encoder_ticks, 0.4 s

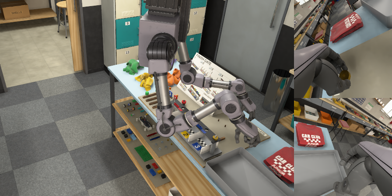R joints 9 18 125 16 -96 10, 481 -330 324, 0 0 -100, 100 0 0, 43, tips 15 18 124, 23 76 125, 5 76 125, -11 40 65, -27 38 59. L joints 13 -5 80 16 -61 -34, 542 182 87, 0 0 -100, -87 50 0, 20, tips 15 -29 124, 22 -63 125, 5 -65 125, -11 -40 61, -27 -38 55. Torso joints 783. Base. Camera 273 -1377 1203, -20 80 -57, 96 27 4
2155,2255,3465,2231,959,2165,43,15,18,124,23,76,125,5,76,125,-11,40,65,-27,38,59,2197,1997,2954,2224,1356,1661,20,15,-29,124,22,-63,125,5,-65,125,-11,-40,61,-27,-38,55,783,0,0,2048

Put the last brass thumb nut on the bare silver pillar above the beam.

2156,2254,3465,2230,959,2164,42,15,18,124,23,76,125,5,76,125,-12,40,65,-27,38,59,2203,1988,3102,2200,1205,1704,5,18,-46,119,21,-56,123,5,-57,122,-11,-41,58,-27,-39,52,783,0,0,2048
